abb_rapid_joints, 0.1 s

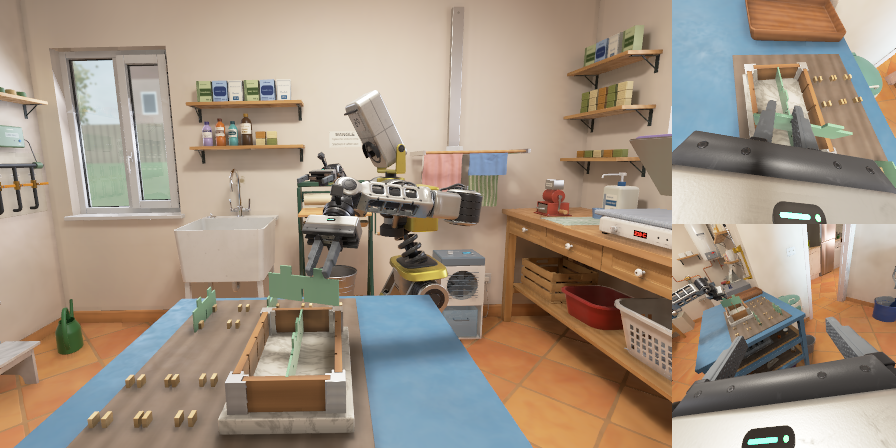R joints -3 66 42 143 -67 51 -5, 328 -182 323, 57 81 -17, 82 -57 0, 110. L joints 80 102 -72 102 -132 74 66, 368 680 199, 37 69 -62, 88 -47 1, 23. Torso joints 379. Base. Camera 415 1352 403, -12 -98 -17, -99 12 -2
T_ROB_R: MoveAbsJ [-3.3,66.2,41.9,143.3,-66.9,51.3,-5.0], vmax, fine, tool0;
T_ROB_R: g_MoveTo 110.0;
T_ROB_L: MoveAbsJ [80.3,102.4,-71.7,102.0,-132.3,74.0,66.0], vmax, fine, tool0;
T_ROB_L: g_MoveTo 23.0;
Set_torso [378.7];
Set_base [0.0,0.0,0.0];

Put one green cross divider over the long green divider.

T_ROB_L: MoveAbsJ [79.2,96.0,-70.6,94.6,-137.4,80.5,71.7], vmax, fine, tool0;
T_ROB_L: g_MoveTo 0.0;
Set_base [-0.1,0.0,0.0];
